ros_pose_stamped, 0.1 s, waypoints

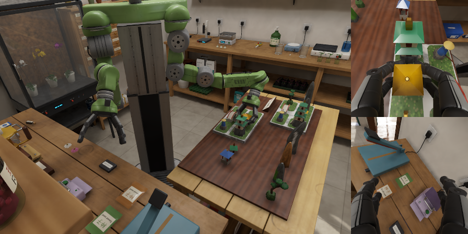R 588 -162 300, 69 -13 -71, 20 -91 36, 126, tips 18 -74 147, 18 74 147, -18 74 147, -18 -74 147. L 279 525 81, 46 -45 -77, -70 -71 0, 18, tips 18 17 145, 18 -18 145, -18 -25 146, -18 21 146. Base. Camera 1240 48 793, -83 8 -55, 13 99 -5
right_pose: {position: {x: 0.5875, y: -0.1615, z: 0.3003}, orientation: {x: 0.910, y: 0.160, z: 0.357, w: 0.133}}
right_gripper: {position: 0.1261}
right_thumb: {thumb_x: 0.0184, thumb_y: -0.0739, thumb_z: 0.1467}
right_index: {index_x: 0.0184, index_y: 0.0737, index_z: 0.1467}
right_middle: {middle_x: -0.0184, middle_y: 0.0737, middle_z: 0.1467}
right_ring: {ring_x: -0.0184, ring_y: -0.0737, ring_z: 0.1467}
left_pose: {position: {x: 0.2787, y: 0.5246, z: 0.0807}, orientation: {x: 0.870, y: -0.356, z: 0.316, w: 0.127}}
left_gripper: {position: 0.0183}
left_thumb: {thumb_x: 0.0183, thumb_y: 0.0166, thumb_z: 0.1449}
left_index: {index_x: 0.0184, index_y: -0.0177, index_z: 0.1448}
left_middle: {middle_x: -0.0184, middle_y: -0.0252, middle_z: 0.1462}
left_ring: {ring_x: -0.0184, ring_y: 0.0211, ring_z: 0.1459}
base: {forward: 0.0000, left: 0.0000, turn_left: 0.000}

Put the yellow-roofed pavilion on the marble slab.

right_pose: {position: {x: 0.5873, y: -0.1622, z: 0.3004}, orientation: {x: 0.910, y: 0.160, z: 0.357, w: 0.133}}
right_thumb: {thumb_x: 0.0184, thumb_y: -0.0738, thumb_z: 0.1467}
right_index: {index_x: 0.0184, index_y: 0.0736, index_z: 0.1467}
right_middle: {middle_x: -0.0184, middle_y: 0.0736, middle_z: 0.1467}
right_ring: {ring_x: -0.0184, ring_y: -0.0736, ring_z: 0.1467}
left_pose: {position: {x: 0.2789, y: 0.5245, z: 0.0703}, orientation: {x: 0.869, y: -0.357, z: 0.318, w: 0.124}}
left_gripper: {position: 0.0035}
left_thumb: {thumb_x: 0.0184, thumb_y: 0.0087, thumb_z: 0.1417}
left_index: {index_x: 0.0184, index_y: -0.0057, index_z: 0.1408}
left_middle: {middle_x: -0.0184, middle_y: -0.0041, middle_z: 0.1393}
left_ring: {ring_x: -0.0184, ring_y: 0.0024, ring_z: 0.1386}
base: {forward: 0.0002, left: 0.0003, turn_left: 0.000}
